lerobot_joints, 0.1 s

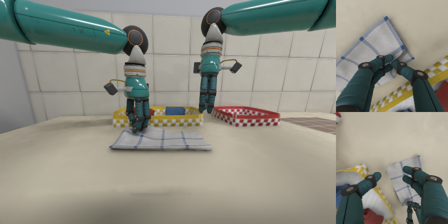R joints 112 61 -69 96 98 -93 -101, 533 -141 877, -4 6 -100, -95 32 5, 46, tips 0 -32 146, 12 31 147, -12 31 147. L joints 112 49 -76 97 -91 88 117, 523 75 816, 3 4 -100, 71 70 5, 0, tips 0 8 146, 12 -5 147, -12 -5 147. Torso joints 360. Base. Head -3 12. Camera 185 -5 935, 98 -5 -21, -5 -100 0
{"right_j1.pos": 111.5, "right_j2.pos": 60.8, "right_j3.pos": -68.7, "right_j4.pos": 95.9, "right_j5.pos": 98.4, "right_j6.pos": -92.6, "right_j7.pos": -100.7, "right_grip.pos": 36, "right_thumb_x.pos": 0.0, "right_thumb_y.pos": -31.9, "right_thumb_z.pos": 145.6, "right_index_x.pos": 11.5, "right_index_y.pos": 30.7, "right_index_z.pos": 147.0, "right_middle_x.pos": -11.5, "right_middle_y.pos": 30.7, "right_middle_z.pos": 146.9, "left_j1.pos": 112.1, "left_j2.pos": 49.4, "left_j3.pos": -76.2, "left_j4.pos": 97.3, "left_j5.pos": -91.2, "left_j6.pos": 88.2, "left_j7.pos": 117.4, "left_grip.pos": 0, "left_thumb_x.pos": 0.0, "left_thumb_y.pos": 7.7, "left_thumb_z.pos": 146.2, "left_index_x.pos": 11.5, "left_index_y.pos": -5.0, "left_index_z.pos": 147.2, "left_middle_x.pos": -11.5, "left_middle_y.pos": -4.6, "left_middle_z.pos": 147.3, "t1.pos": 359.6, "forward.pos": 0.0, "left.pos": 0.0, "turn_left.pos": 0.0, "pan.pos": -2.9, "tilt.pos": 12.1}

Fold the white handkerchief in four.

{"right_j1.pos": 111.5, "right_j2.pos": 60.9, "right_j3.pos": -68.7, "right_j4.pos": 95.9, "right_j5.pos": 98.4, "right_j6.pos": -92.5, "right_j7.pos": -100.8, "right_grip.pos": 36, "right_thumb_x.pos": 0.0, "right_thumb_y.pos": -31.6, "right_thumb_z.pos": 145.6, "right_index_x.pos": 11.5, "right_index_y.pos": 30.1, "right_index_z.pos": 147.0, "right_middle_x.pos": -11.5, "right_middle_y.pos": 30.5, "right_middle_z.pos": 146.9, "left_j1.pos": 113.8, "left_j2.pos": 48.8, "left_j3.pos": -76.7, "left_j4.pos": 98.2, "left_j5.pos": -92.1, "left_j6.pos": 90.0, "left_j7.pos": 119.3, "left_grip.pos": 0, "left_thumb_x.pos": 0.0, "left_thumb_y.pos": -3.7, "left_thumb_z.pos": 140.9, "left_index_x.pos": 11.5, "left_index_y.pos": 3.2, "left_index_z.pos": 143.6, "left_middle_x.pos": -11.5, "left_middle_y.pos": 3.5, "left_middle_z.pos": 143.7, "t1.pos": 359.6, "forward.pos": 0.1, "left.pos": 0.1, "turn_left.pos": 0.0, "pan.pos": -2.9, "tilt.pos": 12.1}
